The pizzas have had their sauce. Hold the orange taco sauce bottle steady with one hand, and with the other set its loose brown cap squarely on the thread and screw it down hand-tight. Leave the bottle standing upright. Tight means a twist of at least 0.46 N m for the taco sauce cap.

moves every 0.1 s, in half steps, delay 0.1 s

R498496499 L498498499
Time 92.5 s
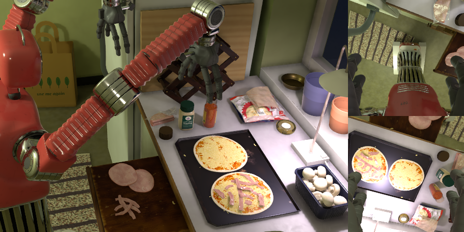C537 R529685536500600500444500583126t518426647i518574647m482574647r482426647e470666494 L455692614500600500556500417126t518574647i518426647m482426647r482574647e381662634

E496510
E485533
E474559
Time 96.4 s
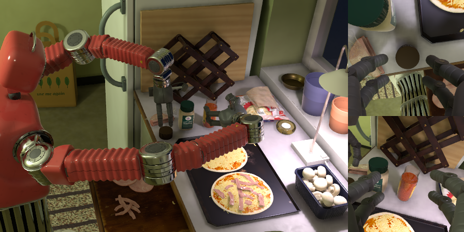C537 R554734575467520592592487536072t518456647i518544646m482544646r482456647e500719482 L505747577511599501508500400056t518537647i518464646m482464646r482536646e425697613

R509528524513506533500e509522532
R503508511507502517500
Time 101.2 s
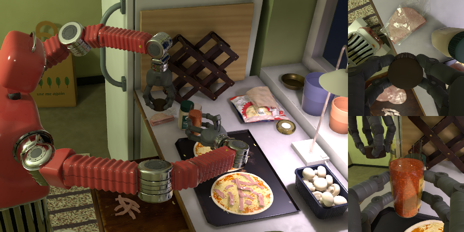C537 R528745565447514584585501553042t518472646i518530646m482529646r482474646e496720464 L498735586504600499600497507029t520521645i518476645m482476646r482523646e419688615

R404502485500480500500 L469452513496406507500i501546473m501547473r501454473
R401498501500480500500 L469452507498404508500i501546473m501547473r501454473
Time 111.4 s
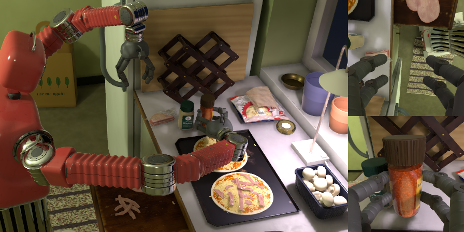C537 R546748585472513595596501528041t518472646i518529645m482527645r482473647e501723479 L478710580503600491406500467057t518537646i518464647m482464647r482536646e413684626

R501532523
R496524513
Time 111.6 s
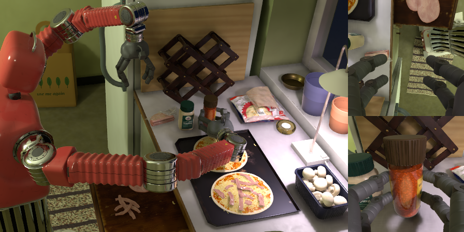C537 R547752589475514596597501525041t518472646i518529645m482527645r482473646e501724481 L478710580503600491406500467057t518537646i518464647m482464647r482536646e413684626

R496514505501502498500
R498504501
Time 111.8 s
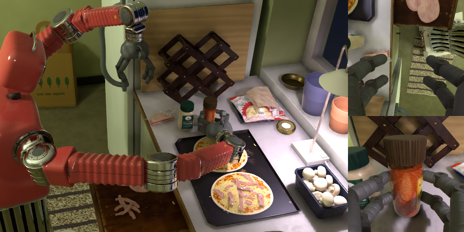C537 R547755590475513596597500525041t518472646i518529645m482528645r482473646e501725481 L478710580503600491406500467057t518537646i518464647m482464647r482536646e413684626

hold
Rt500535484i500452475r500547471
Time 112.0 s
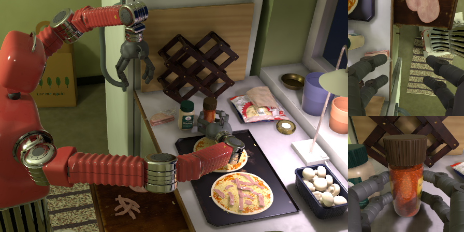C537 R547755590476513596597500524041t518472646i518529645m482528645r482473646e501725481 L477710580503600491406500467057t518537646i518464647m482464647r482536646e413684626

hold
Rt500519494i500473491m500474491r500527489
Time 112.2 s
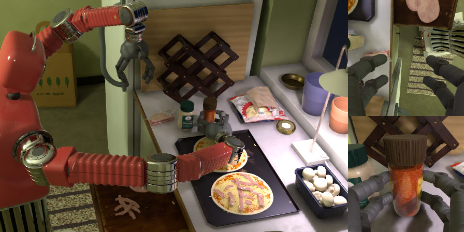C537 R547755590476513596597500524041t518472646i518529645m482528645r482473646e501725481 L478710580503600491406500467057t518537646i518464647m482464647r482536646e413684626

R498500499t499500500i500499500m500499500r500500501
Rt500499500i500500501m500500501
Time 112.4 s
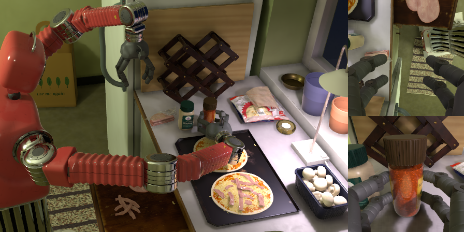C537 R547755590476513596597500524042t518472646i518530646m482528646r482473646e501725481 L478710580503600491406500467057t518537646i518464647m482464647r482536646e413684626

Ri500501500m500500499r500499500
Rt500500499m500500499
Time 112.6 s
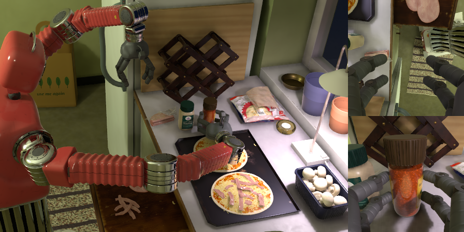C537 R547755590476513596597500524046t518470646i518532646m482530646r482471647e501725481 L478710580503600491406500467057t518537646i518464647m482464647r482536646e413684626

Rr500500499
R499494498t500496500i500504500m500504500r500496500
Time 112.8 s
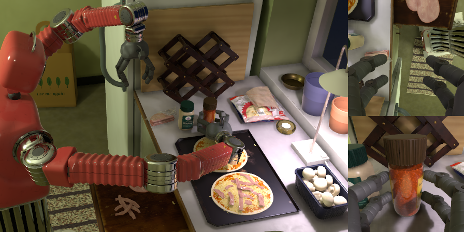C537 R547755590476513596597500524047t518469646i518532646m482530645r482471647e501725481 L478710580503600491406500467057t518537646i518464647m482464647r482536646e413684626

R499488491t500491501i500509500m500509501r500489500
R501474482t500488501i500512500m500513501r500486500
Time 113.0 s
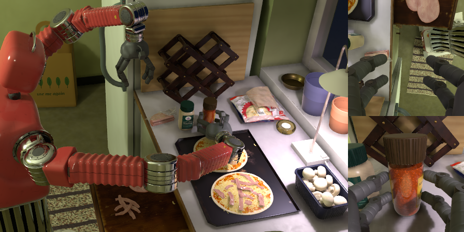C537 R547755590476514596597500524050t518468646i518534646m482532645r482469647e501725481 L478710580503600491406500467057t518537646i518464647m482464647r482536646e413684626

R504462472
R507446462t500495500i500505500
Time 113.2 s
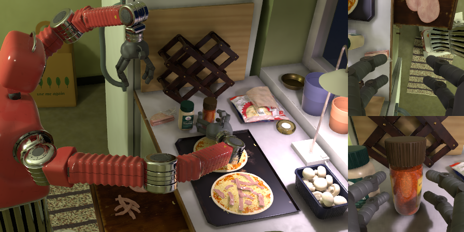C537 R548752588476514596597500524065t518460647i518541646m482540646r482460647e501723479 L478710580503600491406500467057t518537646i518464647m482464647r482536646e413684626

R510434455r500498500
R511430449
